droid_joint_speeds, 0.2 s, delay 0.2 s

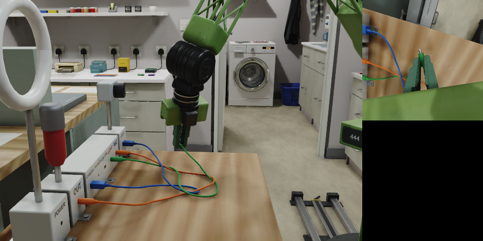R joints 4 39 109 -30 35 114, 809 -119 38, -1 -29 -96, -100 4 0, 10. Torso joints 550. Camera 1234 729 369, -44 -86 -26, -89 45 -1

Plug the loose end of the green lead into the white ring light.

[-0.19, 0.11, -0.32, 0.08, 0.09, -0.47, 1.00, 0.001]
